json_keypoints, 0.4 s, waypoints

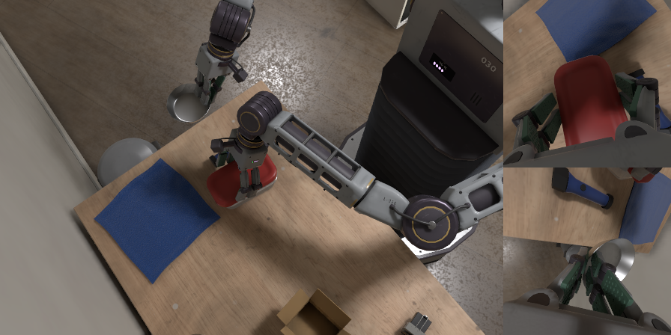R 539 -393 126, 44 -2 -90, 90 -3 44, 9. L 607 -173 86, 42 6 -90, -14 -98 -13, 97. Camera 755 225 1234, -16 -32 -93, -80 59 -7
{"right": {"points": [485.8, -390.8, 233.2, 526.1, -392.3, 119.3, 551.7, -393.3, 132.0]}, "left": {"points": [555.8, -180.8, 194.2, 598.5, -230.8, 78.0, 614.6, -116.1, 93.4]}}

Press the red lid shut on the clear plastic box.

{"right": {"points": [484.9, -389.5, 233.3, 529.2, -391.2, 121.4, 547.1, -391.9, 130.3]}, "left": {"points": [544.8, -170.0, 191.5, 591.6, -213.3, 78.3, 605.1, -115.0, 90.3]}}
